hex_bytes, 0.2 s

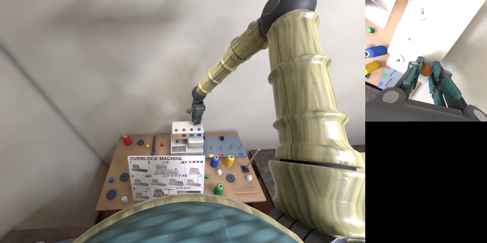R 96 682 667, 0 100 0, -30 0 95, 24. Base. Head -13 46. Camera 923, 0 72 70, 100 0 0

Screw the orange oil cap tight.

7F67FE8018037FA804AEE800800800800800
